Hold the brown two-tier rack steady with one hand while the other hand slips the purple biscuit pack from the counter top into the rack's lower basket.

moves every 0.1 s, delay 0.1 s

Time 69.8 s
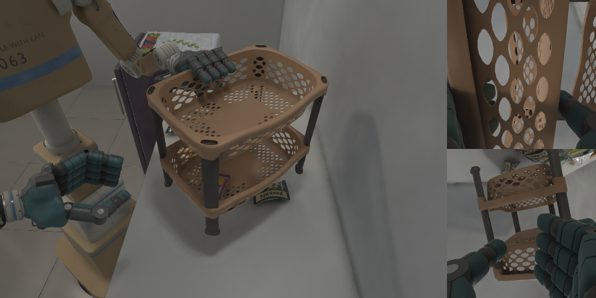C544 R442632359580529552454476585042t500465680i543532684m514532684r486532684l457532684e321641365 L503615435568500427500600500081t500558680i543451683m514451683r486451683l457451683e410648544

L519497539497484498500
L519498539497484497500
L519498539498484497500
L520499539499484497500
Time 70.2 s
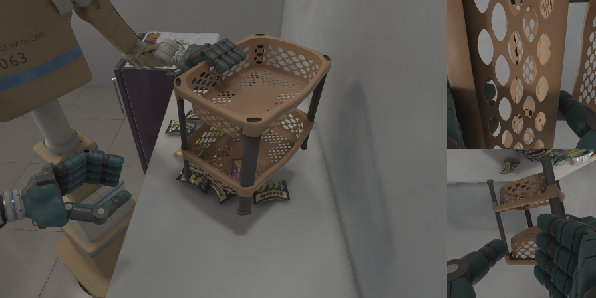C544 R442632359580529552454476585042t500465680i543532684m514532684r486532684l457532684e321641365 L512615452581499442501600499081t500558680i543451683m514451683r486451683l457451683e411644553

L520499540498483497500
L520498540498483497500
L520498539498484497500
L520497539499484497500
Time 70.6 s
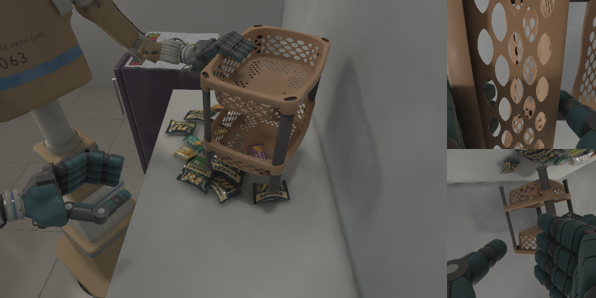C544 R442632359580529552454476585042t500465680i543532684m514532684r486532684l457532684e321641365 L520616467591498459501600499081t500558680i543451683m514451683r486451683l457451683e412641558

L520498540499484497500
L520497540499483497500
L520497540499483497500
L520497540499484497500
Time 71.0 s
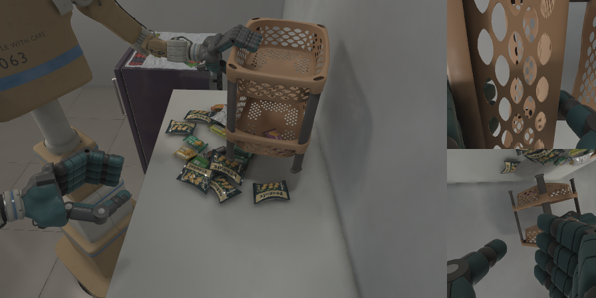C544 R442632359580529552454476585042t500465680i543532684m514532684r486532684l457532684e321641365 L530617485598498482502600498081t500558680i543451683m514451683r486451683l457451683e417635562

L519499539499484497500
L516507534500486497500
L511515526500489497500
L504522515
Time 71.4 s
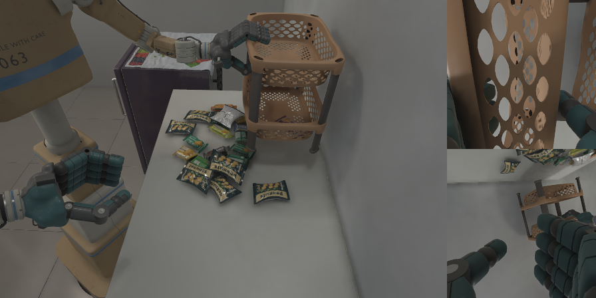C544 R442632359580530552454476585042t500465680i543532684m514532684r486532684l457532684e320641365 L539620500600497501503600499081t500558680i543451683m514451683r486451683l457451683e419635561

L499525506500497497500
L497528502
L497527500
L498524500
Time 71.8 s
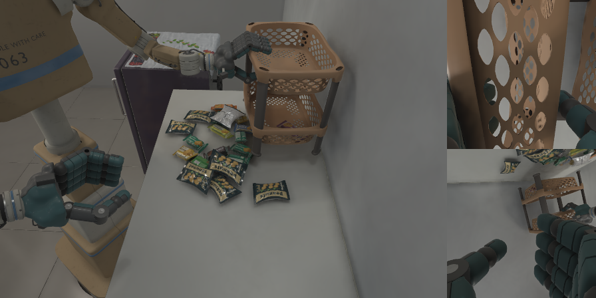C544 R442632359580530552454476585042t500465680i543532684m514532684r486532684l457532684e320641365 L539631503600497505503600499081t500558680i543451683m514451683r486451683l457451683e414640557

L498521501
L498518501
L498516500
L498511500
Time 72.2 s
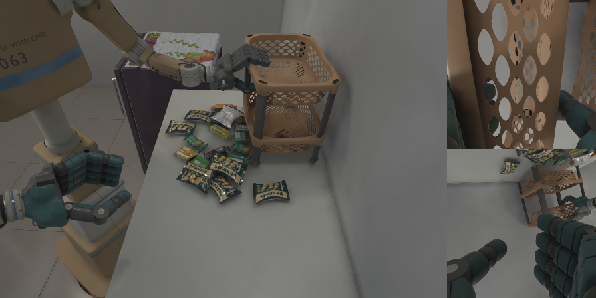C544 R442632359580530552454476585042t500465680i543532684m514532684r486532684l457532684e321641365 L539642503600497505503600499082t500558680i543451683m514451683r486451683l457451683e409644553

L498506500
L498503500
L498503500
L498501501500500497500
